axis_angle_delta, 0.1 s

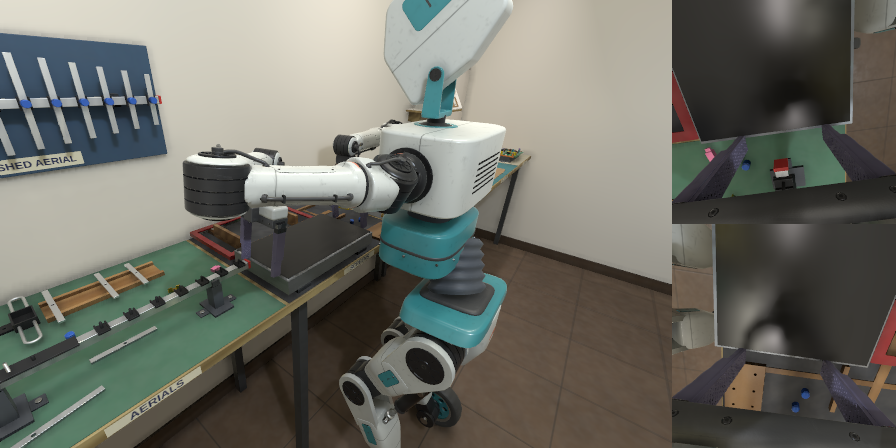R 342 -47 866, 0 -15 -99, 100 -1 0, 110. L 344 334 867, 1 14 -99, -100 1 -1, 110. Base. Camera -232 754 1306, 56 -71 -42, -78 -63 3

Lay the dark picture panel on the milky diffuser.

right position: -0.1 1.1 0.2; rotation: 1.00 0.00 0.00 2.6
left position: -0.1 -0.9 0.1; rotation: -0.99 0.10 0.11 2.3
base: 0.0 0.0 0.0
